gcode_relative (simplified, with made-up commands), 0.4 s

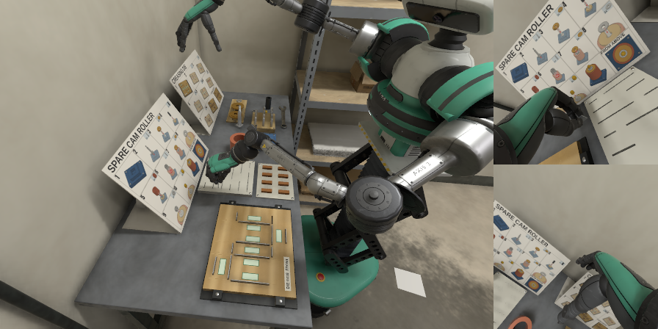R 656 -159 432, -3 1 -100, 100 0 -3, 96, tips 15 -12 123, 21 106 124, 4 106 125, -13 107 122, -28 104 102. L 592 85 83, 11 4 -99, -99 8 -10, 0, tips 15 -41 124, 23 -54 125, 6 -52 125, -10 -42 57, -22 -42 51. Base. Camera 506 624 657, -1 -73 -68, -100 -1 3

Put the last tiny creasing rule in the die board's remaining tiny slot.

T2 G91 G1 X-75.5 Y46.4 Z0.5 A1.7 B-0.2 C0.0 S0.3
T2 M100 (ring) -0.9 -1.5 -1.1
